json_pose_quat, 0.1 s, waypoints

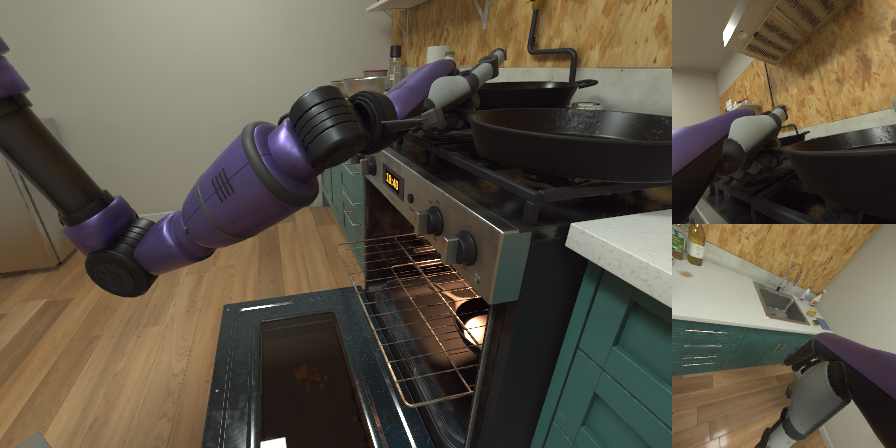R 722 118 842, 0 0 -100, 100 0 0, 168, tips 26 -18 216, 37 182 218, 7 183 219, -22 184 213, -49 181 180. L 647 940 610, 43 69 -59, 15 -69 -71, 0, tips 95 -175 136, 37 -61 119, 8 -73 108, -22 -80 102, -52 -84 100. Camera 795 250 748, -52 74 -43, 83 55 -5
{"right": {"position": [0.722, 0.118, 0.842], "rotation": [0.000, 0.707, 0.707, -0.002], "gripper": 0.168, "thumb": [0.026, -0.018, 0.216], "index": [0.037, 0.182, 0.218], "middle": [0.007, 0.183, 0.219], "ring": [-0.022, 0.184, 0.213], "little": [-0.049, 0.181, 0.180]}, "left": {"position": [0.647, 0.940, 0.610], "rotation": [0.392, -0.890, 0.019, -0.230], "gripper": 0.000, "thumb": [0.095, -0.175, 0.136], "index": [0.037, -0.061, 0.119], "middle": [0.008, -0.073, 0.108], "ring": [-0.022, -0.080, 0.102], "little": [-0.052, -0.084, 0.100]}}

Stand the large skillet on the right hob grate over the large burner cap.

{"right": {"position": [0.720, 0.118, 0.843], "rotation": [0.000, 0.707, 0.707, 0.000]}, "left": {"position": [0.645, 0.939, 0.610], "rotation": [0.391, -0.894, 0.024, -0.218], "index": [0.038, -0.068, 0.111], "middle": [0.009, -0.076, 0.106], "ring": [-0.022, -0.080, 0.103], "little": [-0.052, -0.083, 0.101]}}
